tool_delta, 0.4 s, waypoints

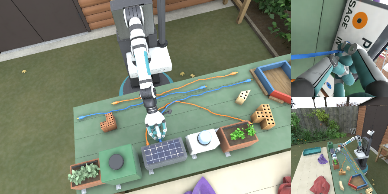R -23 972 274, 18 65 -74, -45 -62 -65, 28, tips 0 30 96, 9 -6 148, 16 22 108, -7 6 147, 16 4 113. Base. Camera 1028, -9 88 47, 100 10 0

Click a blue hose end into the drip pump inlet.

R499499498500500500506t500498505i512497500m500501500r493510500l503502494 B500500500
